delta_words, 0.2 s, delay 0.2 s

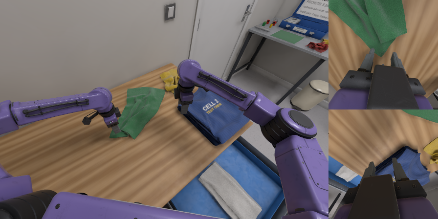R 89 504 410, 0 100 0, -12 0 99, 51. L -246 583 348, 0 100 1, 46 1 -89, 50. Base. Head 8 52. Camera 1486, 0 79 62, 100 0 0

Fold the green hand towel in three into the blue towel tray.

R right 0 L left 12 up 47 near 18 tipnear 1 B500500500
